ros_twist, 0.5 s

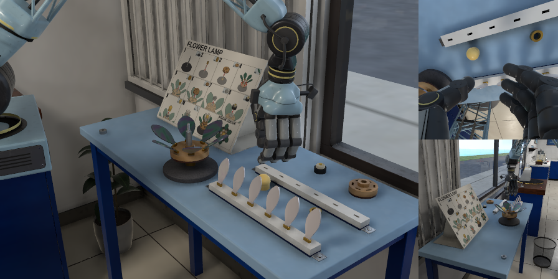R 665 -234 147, -8 13 -99, -8 -99 -12, 47, tips 0 -36 176, 30 34 178, 0 34 178, -30 34 178. Base. Camera 133 -1178 640, 34 85 -40, 92 -38 -3

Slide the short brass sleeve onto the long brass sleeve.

twist: {linear: {x: 0.112, y: -0.186, z: -0.100}, angular: {x: -0.17, y: -0.09, z: -0.06}}
gripper: {position: 0.046}
thumb: {thumb_x: 0.000, thumb_y: 0.000, thumb_z: 0.000}
index: {index_x: 0.000, index_y: 0.000, index_z: 0.000}
middle: {middle_x: 0.000, middle_y: 0.000, middle_z: 0.000}
ring: {ring_x: 0.000, ring_y: 0.000, ring_z: 0.000}
cmd_vel: {linear: {x: 0.000, y: 0.000}, angular: {z: 0.000}}
